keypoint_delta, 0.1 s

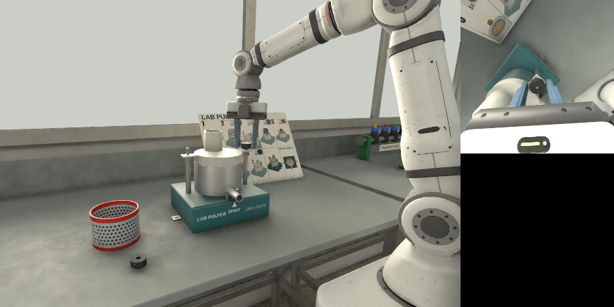R 49 135 770, 0 100 -1, 97 -1 -26, 39. Camera 332, 0 21 98, 100 -2 0

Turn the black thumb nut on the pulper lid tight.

R500500500513500497487500503
